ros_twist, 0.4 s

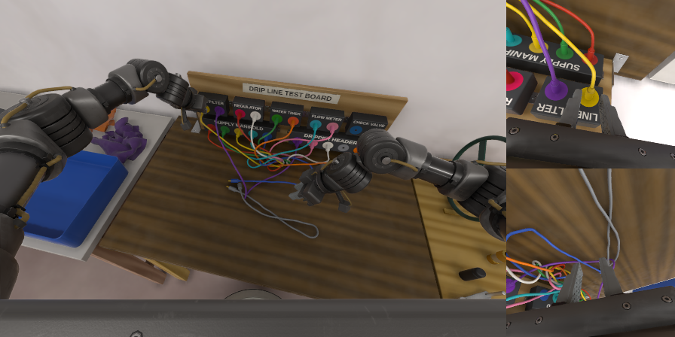R 462 -136 127, 26 41 -87, -85 53 0, 28. L 776 198 190, 58 -12 -80, 21 98 1, 28. Base. Head 0 54. Camera 124 -1 722, 58 0 -81, 0 -100 0

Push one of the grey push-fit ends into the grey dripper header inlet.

right_twist: {linear: {x: -0.071, y: 0.064, z: -0.104}, angular: {x: -0.13, y: 0.06, z: 0.27}}
right_gripper: {position: 0.028}
left_twist: {linear: {x: -0.103, y: 0.022, z: 0.054}, angular: {x: 0.00, y: 0.00, z: 0.00}}
left_gripper: {position: 0.028}
cmd_vel: {linear: {x: 0.000, y: 0.000}, angular: {z: 0.000}}
head: {pan: 0.00, tilt: 0.00}
